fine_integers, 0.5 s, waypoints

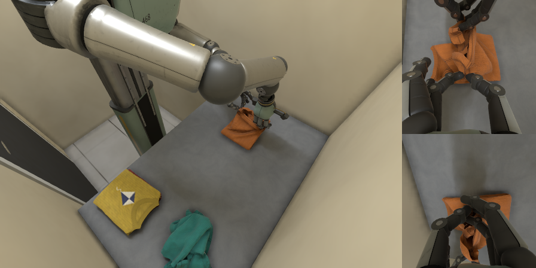R 520 116 111, 17 14 -97, -24 -95 -18, 0, tips 0 -4 144, 23 -6 144, 0 13 148, -23 -3 144. L 388 152 110, 56 -24 -79, -42 -91 -2, 1, tips 0 2 143, 23 -77 145, 0 -16 145, -23 -77 145. Base. Camera 510 -474 785, -26 51 -82, 90 44 -2
52006,11645,11095,-29454,3876,-2310,0,0,-423,14357,2303,-613,14388,0,1281,14760,-2303,-261,14374,38834,15161,11025,27948,-6283,9567,65,0,194,14334,2303,-7742,14485,0,-1640,14476,-2303,-7731,14512,0,0,0

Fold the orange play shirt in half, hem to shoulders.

52965,15092,8037,-29043,3799,-3111,0,0,423,13931,2303,-563,14385,0,258,14402,-2303,-336,14389,39825,18727,7914,28020,-6242,8888,0,0,-800,13820,2303,-7796,14475,0,-172,13945,-2303,-7724,14519,4,19,6
